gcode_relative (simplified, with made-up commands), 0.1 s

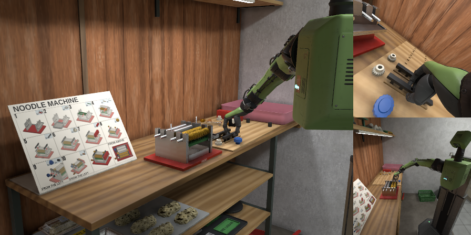R 191 -792 39, 2 -2 -100, 82 -57 3, 17, tips 15 30 124, 24 62 126, 6 62 125, -10 40 66. Base. Camera 373 794 469, 5 -97 -22, -100 -5 0

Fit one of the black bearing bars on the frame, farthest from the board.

G91 G1 X0.0 Y0.0 Z0.0 A0.0 B0.0 C0.0 S8.8
M100 (index) 0.0 -1.9 0.0
M100 (middle) 0.0 -1.9 0.0
